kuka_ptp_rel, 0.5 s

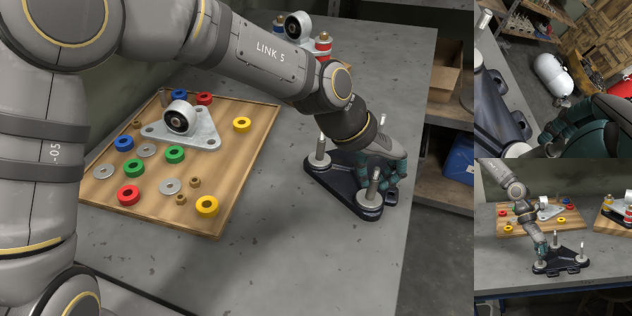R joints -12 31 -42 105 -13 24 57, 480 -252 68, 0 0 -100, 39 -92 0, 14, tips 13 26 105, 20 51 106, 6 52 106. Torso joints 531. Base. Camera 12 -246 516, 66 34 -67, 41 -91 -6

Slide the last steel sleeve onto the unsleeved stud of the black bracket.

PTP_REL {A1 -0.34, A2 -0.69, A3 -0.28, A4 -0.03, A5 -0.21, A6 0.66, A7 -0.12}
GRIP(23.2)
SET_thumb({thumb_x -0.2, thumb_y -5.0, thumb_z 0.1})
SET_index({index_x 0.0, index_y 4.4, index_z -0.1})
SET_middle({middle_x 0.0, middle_y 3.1, middle_z -0.1})
